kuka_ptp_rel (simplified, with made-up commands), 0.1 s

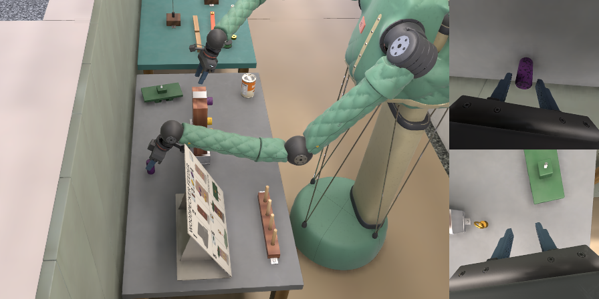R joints 60 49 -78 108 52 -70 48, 778 -211 144, 36 9 -93, 23 -97 0, 46. L joints 34 3 -4 72 10 -79 -10, 990 226 62, 44 -10 -89, 22 98 0, 49. Torso joints 850. Camera 856 1574 1527, -8 -69 -72, -100 8 4

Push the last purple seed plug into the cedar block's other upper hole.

L: GRIP(26.3)
